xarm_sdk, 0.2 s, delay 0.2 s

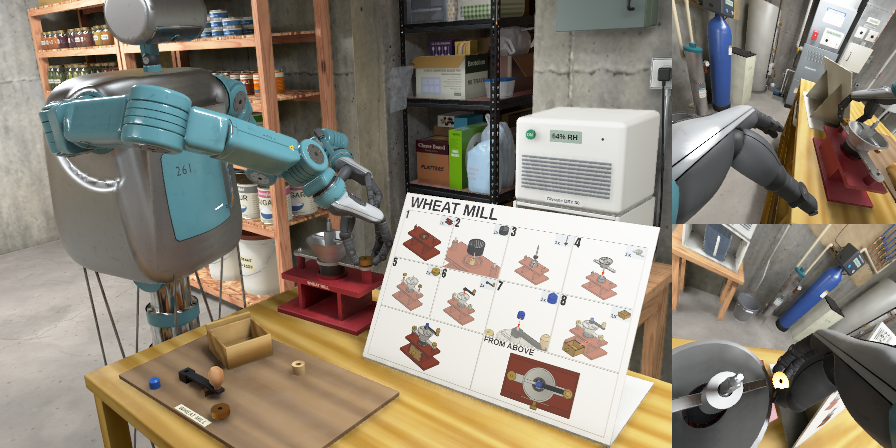R 538 -41 134, 0 0 -100, 87 49 0, 20, tips 12 27 124, 24 61 125, 6 64 126. L 388 216 167, 4 -82 -57, -99 -12 9, 96, tips 15 12 123, 21 -106 124, 4 -106 125. Base. Camera 1002 -1079 550, -43 85 -29, 90 43 -7
right.set_servo_cartesian([538.4, -41.0, 133.7, -179.9, -0.4, 119.1])
right.set_gripper_position(180)
right.move_thumb(11.6, 27.5, 124.2)
right.move_index(24.5, 61.3, 125.5)
right.move_middle(6.1, 64.2, 125.9)
left.set_servo_cartesian([388.1, 215.6, 166.8, 170.6, -54.9, -75.6])
left.set_gripper_position(850)
left.move_thumb(15.1, 11.9, 123.1)
left.move_index(21.2, -105.6, 124.3)
left.move_middle(4.1, -106.2, 125.3)
base.move(0.0, 0.0, 0.0)

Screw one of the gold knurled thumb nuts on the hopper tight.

right.set_servo_cartesian([539.3, -42.9, 133.6, -179.8, -0.2, 118.7])
right.set_gripper_position(251)
right.move_thumb(11.5, 23.0, 124.3)
right.move_index(24.2, 65.9, 125.8)
right.move_middle(5.5, 69.4, 126.0)
left.set_servo_cartesian([388.0, 215.3, 166.9, 170.6, -54.9, -75.6])
